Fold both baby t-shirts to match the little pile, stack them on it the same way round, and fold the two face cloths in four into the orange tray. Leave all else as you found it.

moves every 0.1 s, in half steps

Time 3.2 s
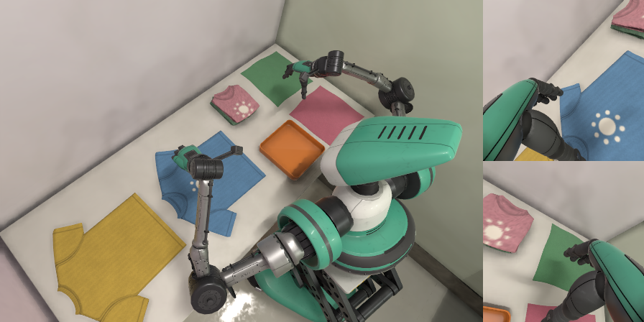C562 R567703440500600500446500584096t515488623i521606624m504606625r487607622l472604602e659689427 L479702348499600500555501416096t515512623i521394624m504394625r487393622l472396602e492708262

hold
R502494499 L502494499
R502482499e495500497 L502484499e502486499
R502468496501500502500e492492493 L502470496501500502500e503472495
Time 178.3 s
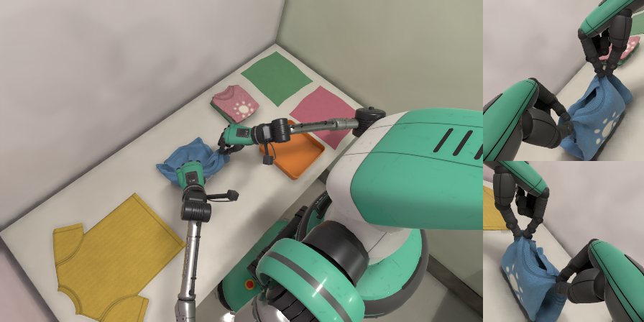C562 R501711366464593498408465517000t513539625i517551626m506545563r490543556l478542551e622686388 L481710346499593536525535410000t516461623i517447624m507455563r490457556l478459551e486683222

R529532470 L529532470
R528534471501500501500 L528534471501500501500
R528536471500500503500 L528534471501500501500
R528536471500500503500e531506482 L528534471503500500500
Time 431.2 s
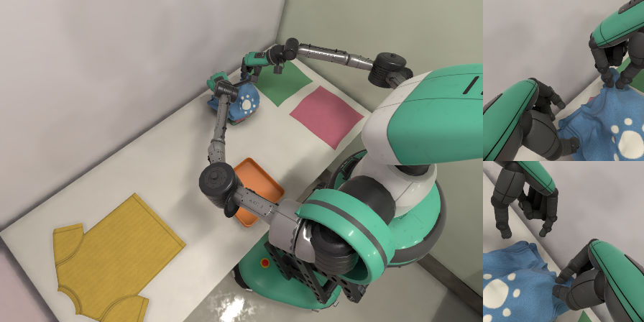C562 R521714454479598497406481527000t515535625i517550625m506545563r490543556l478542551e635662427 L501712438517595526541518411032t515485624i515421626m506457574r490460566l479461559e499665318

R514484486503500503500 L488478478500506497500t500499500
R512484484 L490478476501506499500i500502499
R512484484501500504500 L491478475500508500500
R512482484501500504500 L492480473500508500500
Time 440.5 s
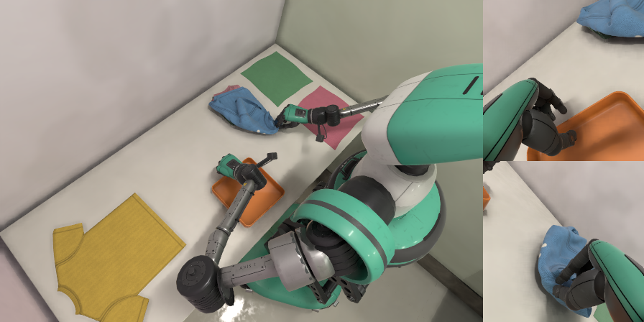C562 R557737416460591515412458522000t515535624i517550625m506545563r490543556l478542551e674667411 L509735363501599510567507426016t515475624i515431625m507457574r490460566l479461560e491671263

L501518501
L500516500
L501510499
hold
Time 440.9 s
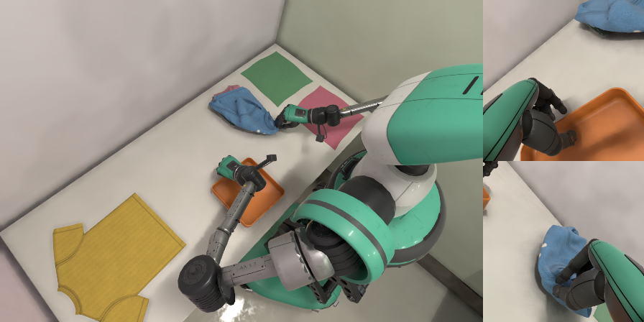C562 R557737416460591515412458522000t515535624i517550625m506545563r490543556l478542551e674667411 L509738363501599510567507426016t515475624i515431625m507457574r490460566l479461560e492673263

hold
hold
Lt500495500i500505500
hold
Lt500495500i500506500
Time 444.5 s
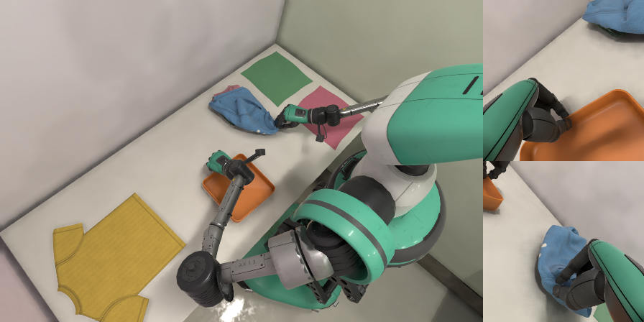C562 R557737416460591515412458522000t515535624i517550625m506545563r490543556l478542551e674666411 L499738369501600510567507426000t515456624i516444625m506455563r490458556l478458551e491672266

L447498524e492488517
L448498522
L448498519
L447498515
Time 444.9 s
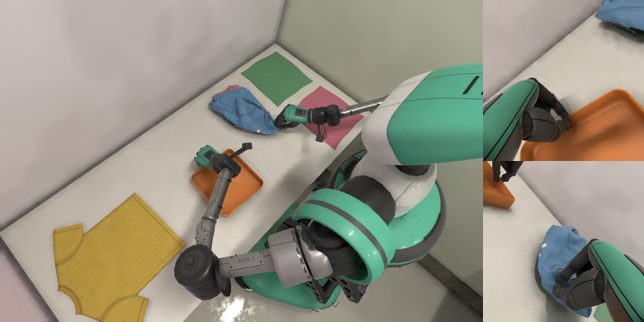C562 R557737417460591515412458522000t515535624i517550625m506545563r490543556l478542551e674666411 L488738373500600509568506427000t515456624i516444625m506455562r490457556l478458551e489670269

L444498512
L442498508
L441498507
L439498505501500501500
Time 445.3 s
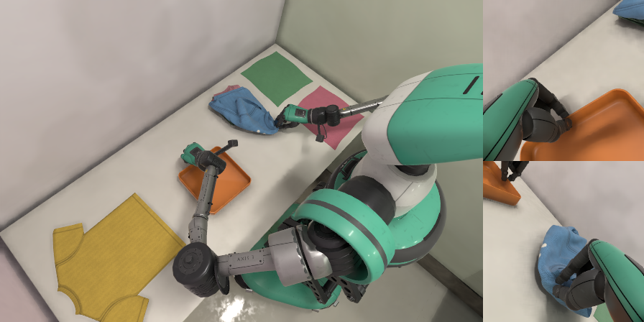C562 R557737416460591515412458522000t515535624i517550625m506545563r490543556l478542551e674666411 L476738375500600509568506427000t515456624i516444625m506455562r490457556l478458551e488668270

L441498507
L444498507
L444498510e495488514
L444498512e493488519
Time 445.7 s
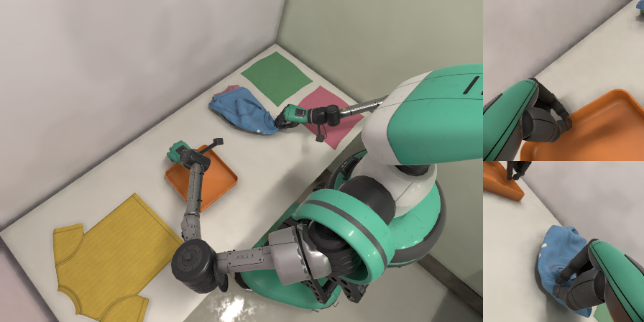C562 R557737416460591515412458522000t515535624i517550625m506545563r490543556l478542551e674666411 L464738376500600509568507427000t515456624i516444625m506455562r490457556l478458551e488667272

L447498515
L452500521
L452496526
L455498529
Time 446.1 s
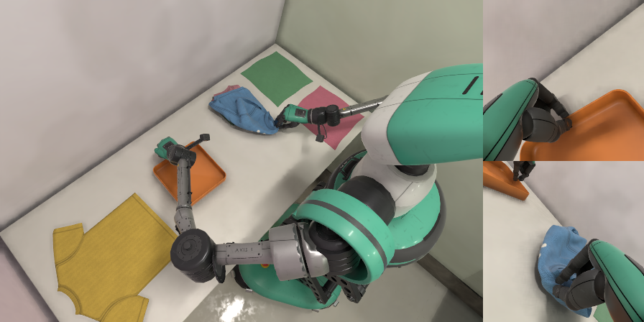C562 R557737416460591515412458522000t515535624i517550625m506545563r490543556l478542551e674666411 L454738380500600509568507427000t515456624i516444625m506455562r490457556l478458551e487666278

L455498529
L455498532
L454498533
L455498535
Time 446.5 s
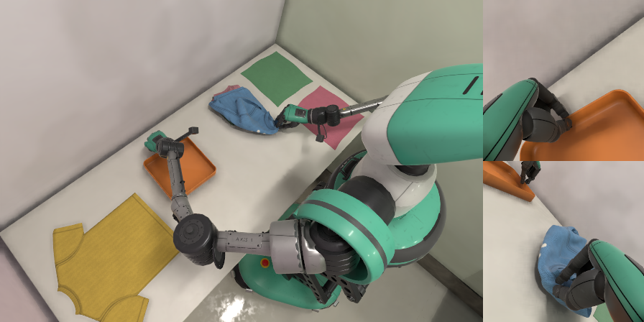C562 R557737416460591515412458522000t515535624i517550625m506545563r490543556l478542551e674666411 L444738386500600509568507427000t515456624i516444625m506455562r490457556l478458551e487666287

L455498535
L458498535
L462496533
L471496527
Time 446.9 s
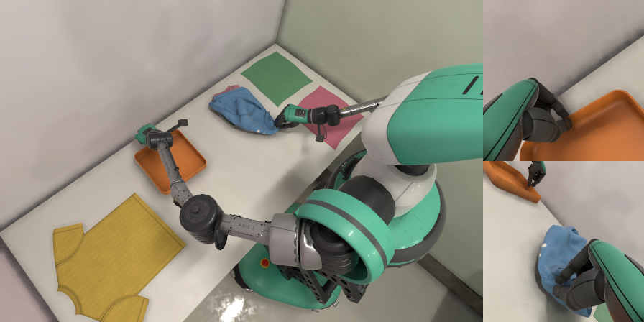C562 R557737417460591515412458522000t515535624i517550625m506545563r490543556l478542551e674666411 L436738393501600509567506426000t515456624i516444625m506455562r490457556l478458551e490666299

L479498522
L489498512
hold
hold
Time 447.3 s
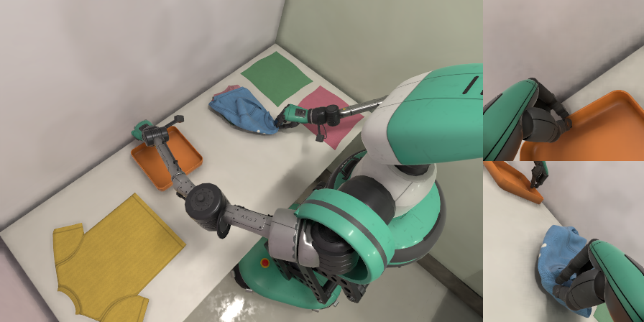C562 R557737417460591515412458522000t515535624i517550625m506545563r490543556l478542551e674666411 L433738396500600509568507427000t515456624i516444625m506455562r490457556l478458551e492666305

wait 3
Lt502485494i503514494
Lt501500500i500501500
Lt500501500i500499500
Lt500502500i499499500
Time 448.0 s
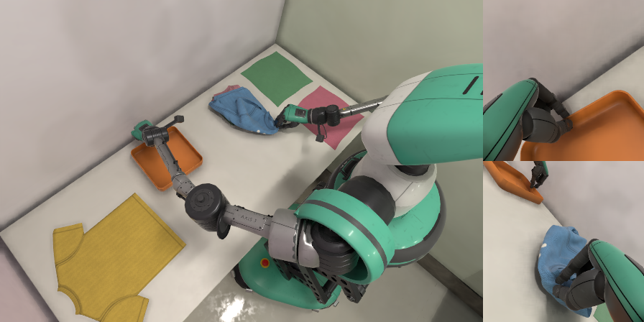C562 R557737416460591515412458522000t515535624i517550625m506545563r490543556l478542551e674667411 L433738395500600509568507427000t515458624i516442625m506455562r490457556l478458551e492666305

Lt500501499i500498499
Lt500502499i500498499
Lt500512500i499491500m500501504r500500503l500501503
Lt500515501i499489501r500501503
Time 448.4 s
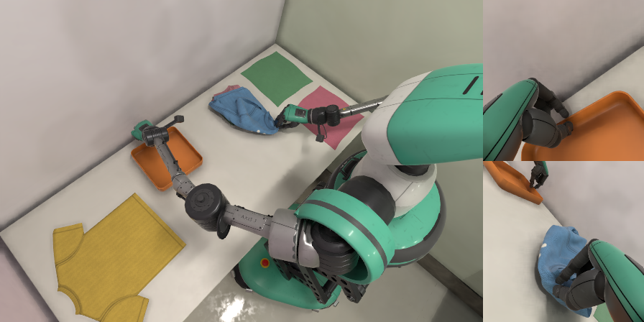C562 R557737416460591515412458522000t515535624i517550625m506545563r490543556l478542551e674666411 L433738395500600509568507427003t515464624i516437625m506456564r490458557l478459552e492666305

Li499492501m500501508r500502507l501502506
Li500498500m500500505r500501504l500501503
Li500501500m500500503r500501503
Lt500501500m500500502r500500502l500500502
Lm500500502
Lm500500502r500500502
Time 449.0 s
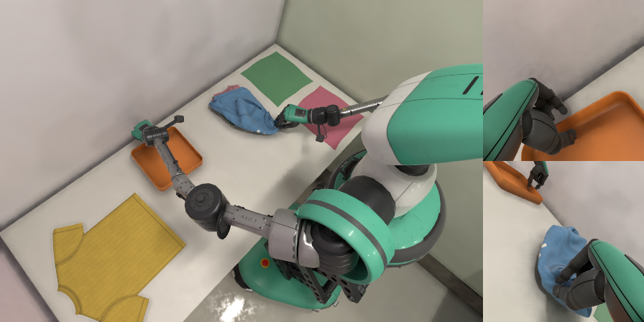C562 R557737416460591515412458522000t515535624i517550625m506545563r490543556l478542551e674667411 L433738395500600509568507427014t515474624i515432626m506457571r490459563l478460557e492666305

Lm500500502r500500502l500500502
Lm500500502r500500502
L500492500m500500502
L500478500l501500501e491484489
L503462497m500500501
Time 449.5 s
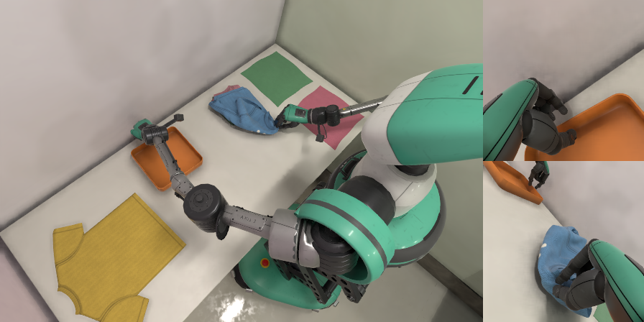C562 R557737417460591514412458522000t515535624i517550625m506545563r490543556l478542551e674667411 L433735395500600509568507427014t515474624i515432626m506457574r490459566l478461559e491665304

L506450494
L513444493503504500500
L524442492504510499500
L538444492506514497500
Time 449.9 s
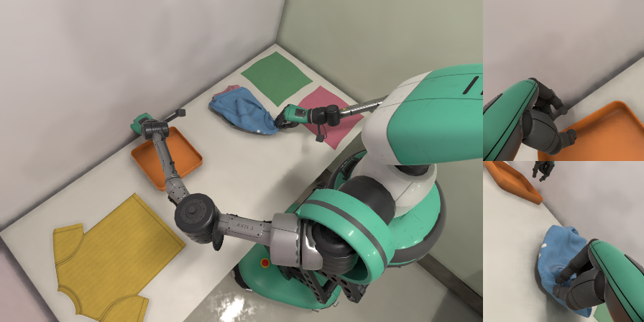C562 R557737417460591514412458522000t515535624i517550625m506545563r490543556l478542551e674667411 L436724394500599511565508424014t515474624i515432626m506457574r490459566l479461560e487661296

L552446492507516498500
L565452493507516498500
L575458494507516496500
L578466497507516496500e492486462
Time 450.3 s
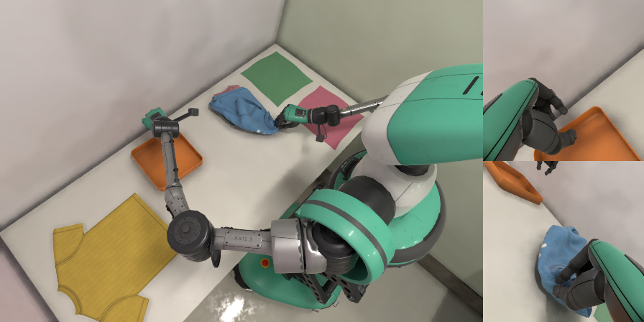C562 R557737416460591514412458522000t515535624i517550625m506545563r490543556l478542551e674667411 L450714394503599517556512418014t515474624i515432626m506457574r490459566l479461560e485659286

L579476499506516497500
L576486501504514499500
Ri507469482 L572498503503512497500
L568500504500510497500
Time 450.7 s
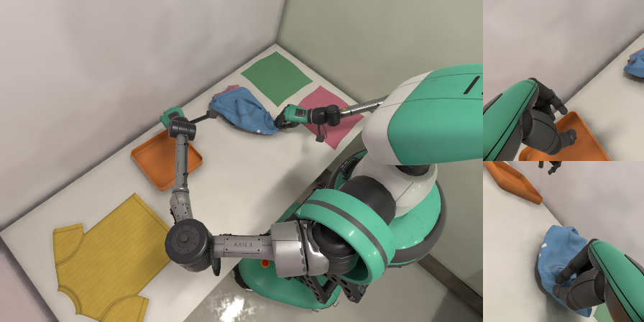C562 R557737416460591514412458522000t515535624i517550625m506545563r490543556l478542551e674666411 L465712394505598519549514414014t515474624i515432626m506457574r490459566l479461560e484658281

L569500506499508496500
L572500509499508496500
L574500510500508497500
L575500511500510497500
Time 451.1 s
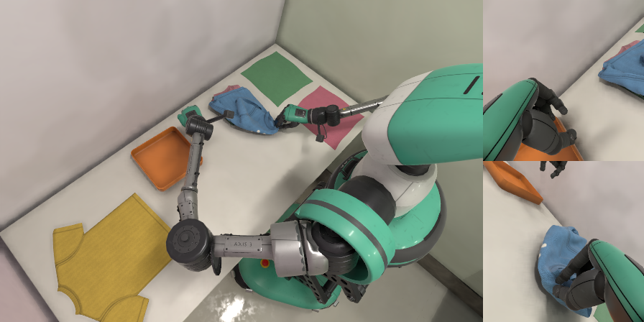C562 R557737416460591514412458522000t515535624i517550625m506545563r490543556l478542551e674666411 L479712397508598518544513411014t515474624i515432626m506457574r490459566l479461560e485659281

L574498513499510499500e502502516
L574500513497508497500e502502521
L577500516499508499500e503506523
L574500516500508497500
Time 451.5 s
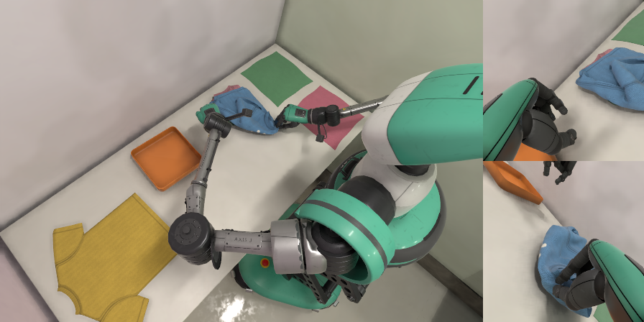C562 R557737416460591515412458522000t515535624i517550625m506545563r490543556l478542551e674667411 L495712400510598517539512408014t515474624i515432626m506457574r490459566l479461560e485660285

L570498517500508497500
L558498514499506499500
L548500510499504499500
L530500507
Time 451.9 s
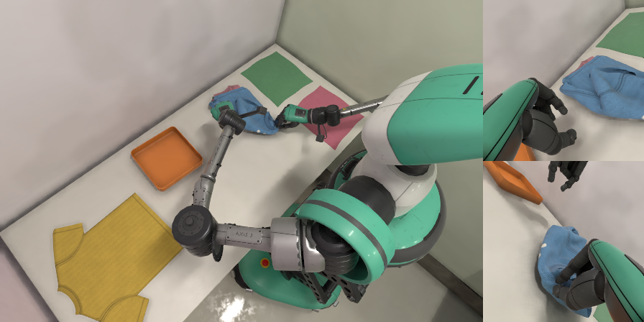C562 R557737417460591515412458522000t515535624i517550625m506545563r490543556l478542551e674666411 L506712403512598516535511407014t515474624i515432626m506457574r490459566l479461560e486662290

L516500504500502500500
hold
hold
hold
B497502500
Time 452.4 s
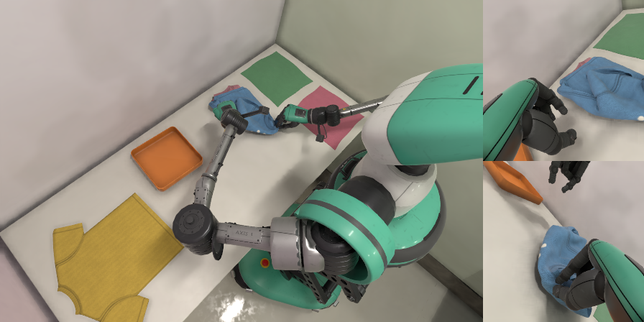C562 R557737416460591515412458522000t515535624i517550625m506545563r490543556l478542551e674666411 L507712403512598516535511407014t515474624i515432626m506457574r490459566l479461560e487663291

B489508500
B479517500
R501494493503500500500 L500494492501500499500 B470524500
L500494489 B465527500
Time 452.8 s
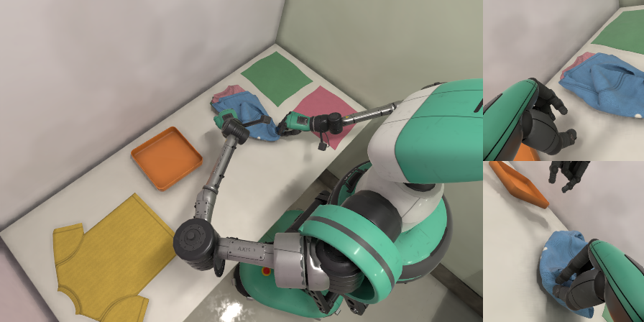C562 R559737405460591515412458521000t515535624i517550625m506545563r490543556l478542551e675666402 L508712392513598516535510407014t515474624i515432626m506457574r490459566l479461560e488663281

B465526500
B471522500
B481515500
hold
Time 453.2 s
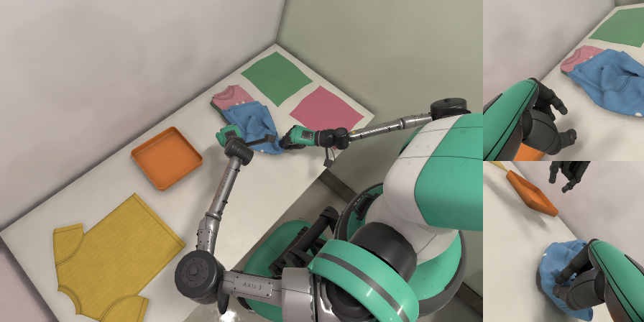C562 R561736391460590516412458521000t515535624i517550625m506545563r490543556l478542551e678667387 L511711378513598516535511407014t515474624i515432626m506457574r490459566l479461560e490663266

hold
hold
hold
hold
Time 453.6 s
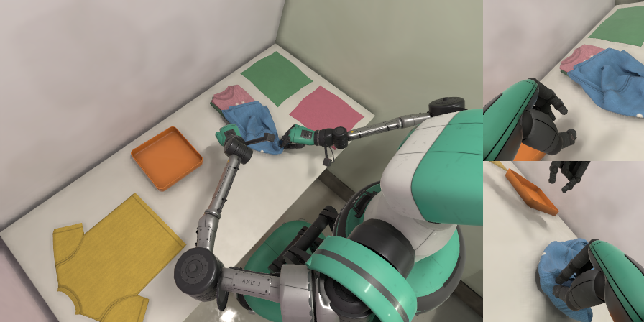C562 R560737392460591515412458521000t515535624i517550625m506545563r490543556l478542551e677667387 L510712379513598516535510407014t515474624i515432626m506457574r490459566l479461560e490663266

hold
hold
hold
hold
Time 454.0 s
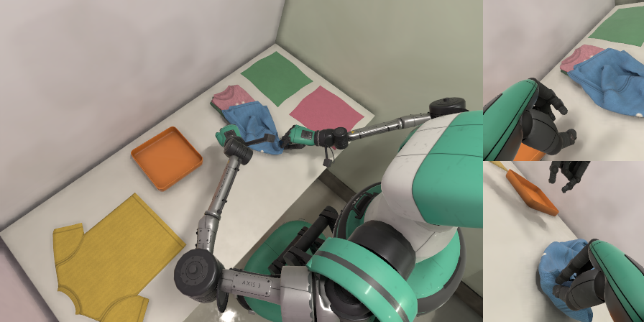C562 R560737392460591515412458521000t515535624i517550625m506545563r490543556l478542551e677666387 L510712379513598516535511407014t515474624i515432626m506457574r490459566l479461560e490663266

hold
R506498494497498500500
R510498490496498499500
R514500486491496497500
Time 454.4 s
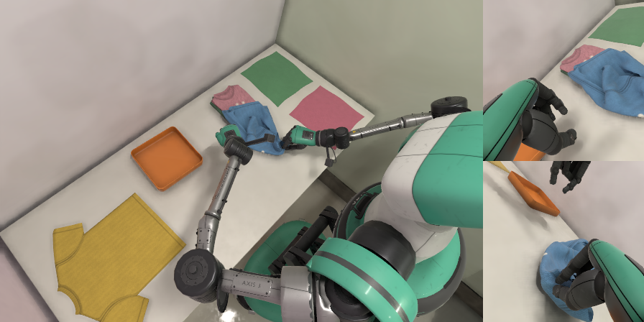C562 R562737391461591513411459521000t515535624i517550625m506545563r490543556l478542551e678665387 L510712379513598516535511407014t515474624i515432626m506457574r490459566l479461560e490663266

R517500480489496497500
R521498478486494497500
R524498476486494497500
R524498476484494496500
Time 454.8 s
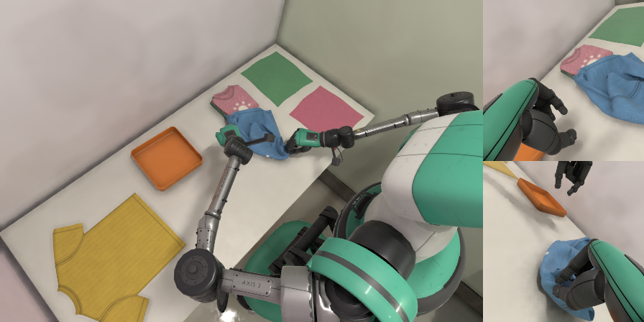C562 R566737386463593503410463521000t515535624i517550625m506545563r490543556l478542551e680661387 L510712379513598516535511407014t515474624i515432626m506457574r490459566l479461560e490663266

R522498474484494496500
R521498476487494496500
R521500478487494496500
R517500483489496497500
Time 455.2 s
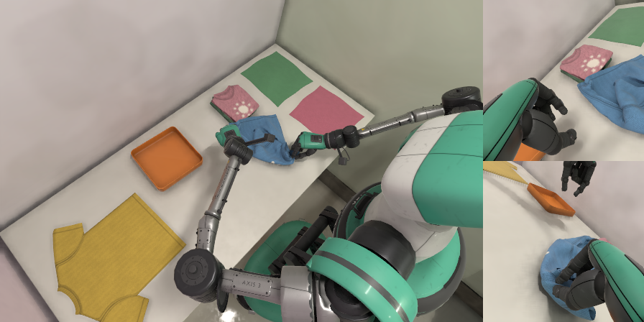C562 R571737381466594492408468521000t515535624i517550625m506545563r490543556l478542551e681656388 L510712379513598516535511407014t515474624i515432626m506457574r490459566l479461560e490663266

R511498488493496499500
R507500493496498499500
hold
hold
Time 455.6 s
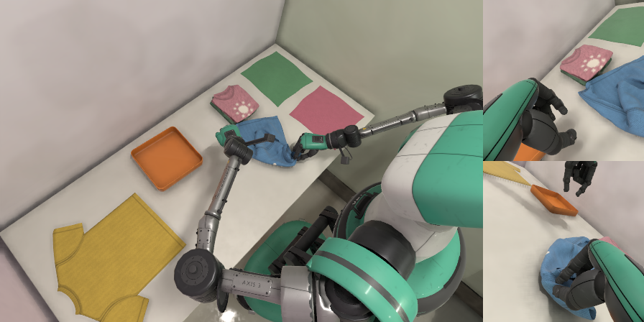C562 R572737380466594489407469521000t515535624i517550625m506545563r490543556l478542551e682654388 L510712379513598516535511407014t515474624i515432626m506457574r490459566l479461560e490663266

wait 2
Rt503530487i505473485m500500501r500499501
Rt501515494i502490495m500499505r500498503l500499501
Rt500497499i498513501m500501507r500497508l500499505
Rt500491500i498517500m500499509r500498505l501498505
Rt500488501i498518500m500499507r500499503
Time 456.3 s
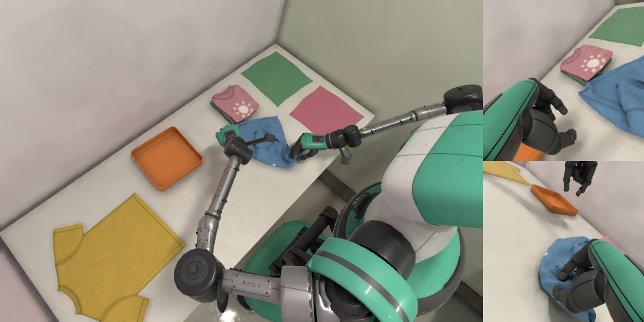C562 R572737380466594489407469521008t515531624i516562625m506545571r490540562l478540556e682654388 L510712379513598516535511407014t515474624i515432626m506457574r490459566l479461560e490663266

Rt500491501i499511500r500500502l500500502
Rt500497500i500504500l500500502
Rm500500501r500500502
Ri500499500r500500502l500500502
Rr500500502
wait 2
R501498499l501499501 L503502503
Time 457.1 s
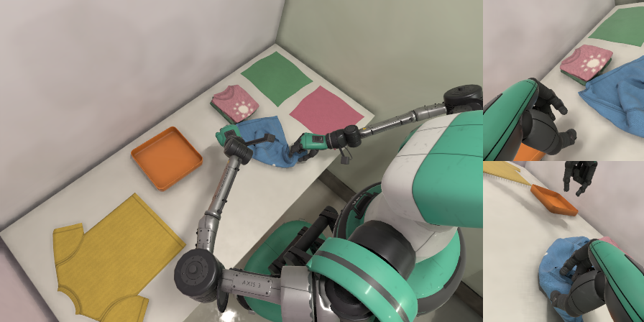C562 R572737380466594489407469521016t515525624i515568625m506544574r490540566l478540559e682654388 L510712379513598516535511407014t515474624i515432626m506457574r490459566l479461560e490663266

R503498497 L509504508499502501500
R504496496501500499500 L516508512497504500500
R504494496500500497500 L522510518496506501500
R507490496 L524512521496506501500
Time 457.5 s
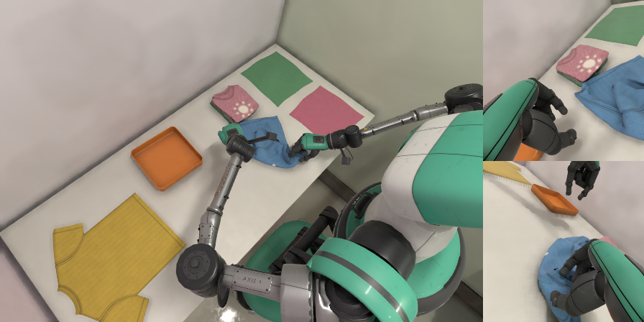C562 R573736379467594490407470521016t515525624i515568625m506544574r490540566l479539560e682653388 L513714381513598514532509406014t515474624i515432626m506457574r490459566l479461560e491664269

R507488496500500497500 L527514524496506501500
R508486497500500497500 L527512524496506501500
R507486501499500496500 L527512524494508503500
R507484504499498496500 L524508524494506503500
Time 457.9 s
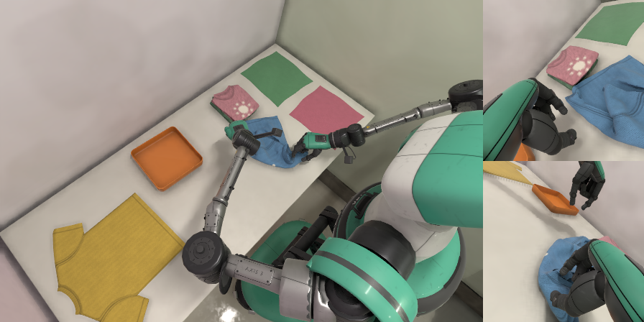C562 R574734379469595489406472521016t515525624i515568625m506544574r490540566l479539560e682649389 L518716386512599510528506404014t515474624i515432626m506457574r490459566l479461560e493665277

R506480508500496494500 L526508522496506501500
R507476510500496492500 L524506521
R510474513500496492500 L523506519499504501500
R513474515500494492500 L523504519499504501500
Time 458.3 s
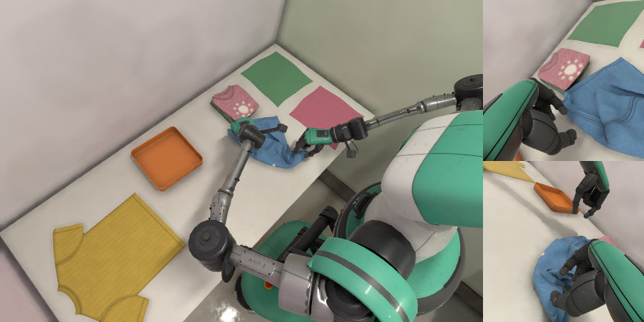C562 R576730381475596489404477518016t515525624i515568625m506544574r490540566l479539560e683644389 L523718390512599507525504403014t515474624i515432626m506457574r490459566l479461560e496665283

R516470521501494490500 L523504519497504503500e512494528
R516468524501496490500 L522502518496506501500
R517466525500496492500 L519502518
R516466527500496492500e506460494 L519502515497504500500
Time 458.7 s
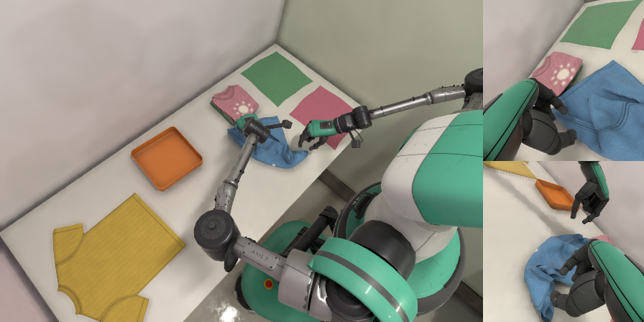C562 R580724386482598489402484515016t515525624i515568625m506544574r490540566l479539560e684636389 L527719394511599504521501402014t515474624i515432626m506457574r490459566l479461560e498665288

R516466527500496492500e504464493 L517502514499504501500
R513468524498496493500e504470493 L512500511499504501500
R512476520498496493500 L511500508
R506482514 L506498506499502501500
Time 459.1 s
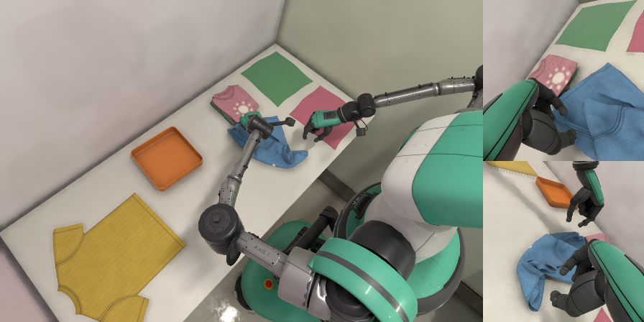C562 R583718390487598488401489512016t515525624i515568625m506544574r490540566l479539560e685630387 L530719397511599502519500402014t515474624i515432626m506457574r490459566l479461560e500665292

hold
R501498501 L501500501500500500500
hold
hold
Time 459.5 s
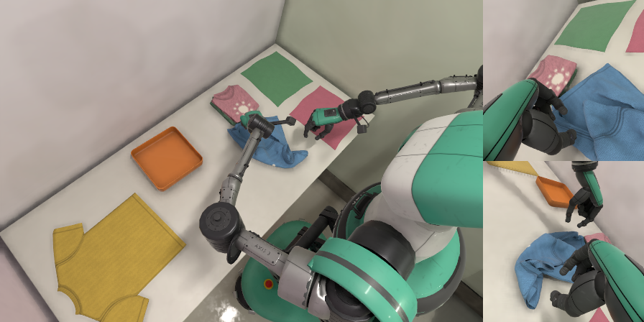C562 R583717391488599488401490511016t515525624i515568625m506544574r490540566l479539560e685629387 L531719397510599502518500402014t515474624i515432626m506457574r490459566l479461560e501665292

L506502503500498500500
L514508505500494500500
L521514510500490503500
L526518514500488503500
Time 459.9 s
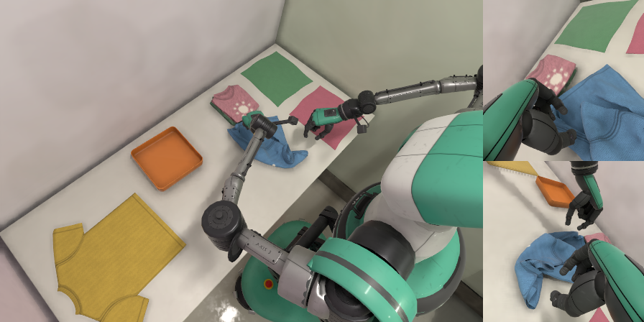C562 R583717391488599488401490511016t515525624i515568625m506544574r490540566l479539560e685629387 L533721398510599502522500402014t515474624i515432626m506457574r490459566l479461560e503666294

L527520515500486503500
L527526515499484501500
L524528512500484503500
L521528510500484503500
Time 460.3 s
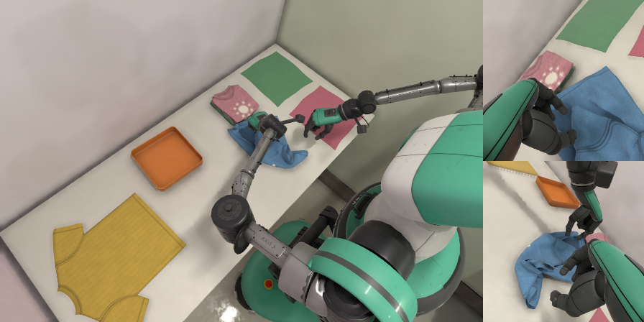C562 R583717391488599488401490511016t515525624i515568625m506544574r490540566l479539560e685629387 L538726402508600503532500405014t515474624i515432626m506457574r490459566l479461560e508669299

L514530505500486503500
L510532504500488503500
L506534503e516508507
L504534501500498500500
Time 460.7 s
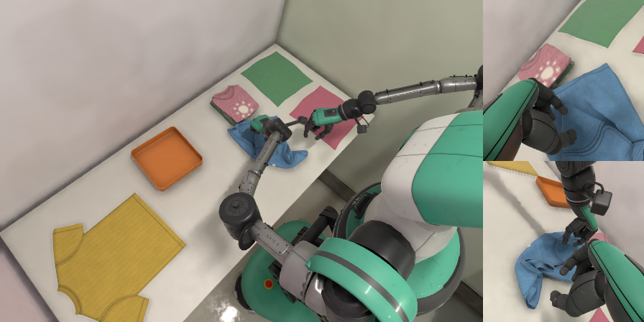C562 R583717391488599488401490511016t515525624i515568625m506544574r490540566l479539560e685629387 L540733403506600503540500408014t515474624i515432626m506457574r490459566l479461560e512672301

L500532500
L501532499
L501526499
L501520499
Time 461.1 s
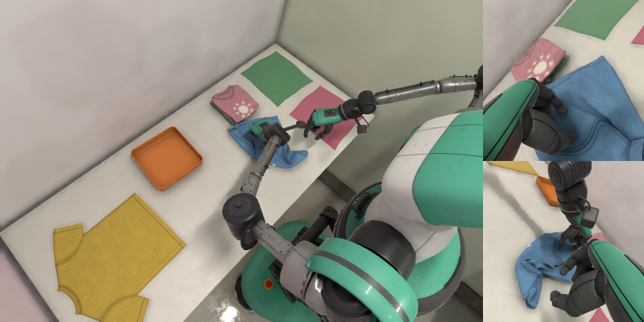C562 R583717391488599488401490511016t515525624i515568625m506544574r490540566l479539560e685629387 L541739403507600503540500408014t515474624i515432626m506457574r490459566l479461560e514674301

L500512500
hold
hold
L500498500
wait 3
L500498500
hold
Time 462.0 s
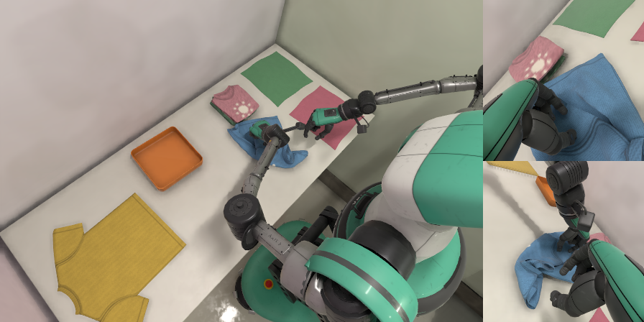C562 R583717391488599488401490511016t515525624i515568625m506544574r490540566l479539560e685629387 L541741403507600503540500408014t515474624i515432626m506457574r490459566l479461560e515674301

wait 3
L500502500
L500506500
L500508500
L501508499
